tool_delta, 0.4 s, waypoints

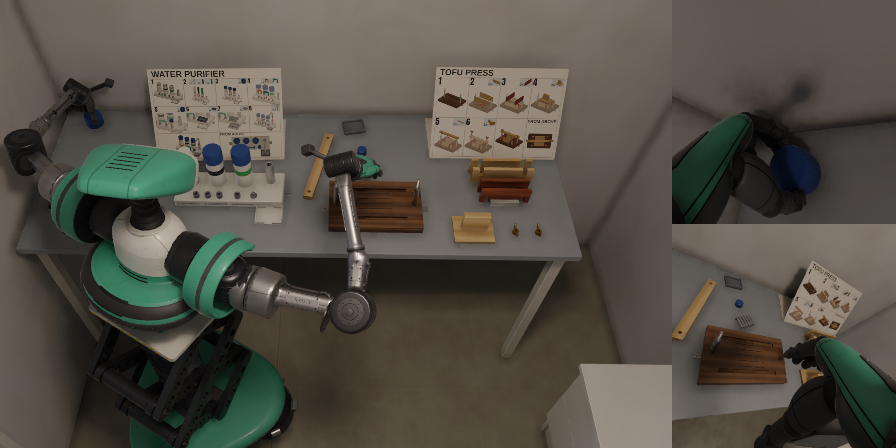R 62 1227 1026, 0 100 0, 51 0 86, 96, tips 15 -12 123, 21 106 124, 4 106 125, -13 107 122, -28 104 102. L -830 1495 1565, 0 100 -1, 49 -1 -87, 53, tips 15 -10 125, 24 -78 125, 6 -78 125, -10 -40 65, -21 -39 59. Base. Camera 1533, 1 80 59, 100 -1 0

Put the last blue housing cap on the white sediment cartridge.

R500500500500500501500t500500500i500500500m500500500r500500500 L501501489500500501483t501481498i499510499m500509498r500500495l502500496 B500500499
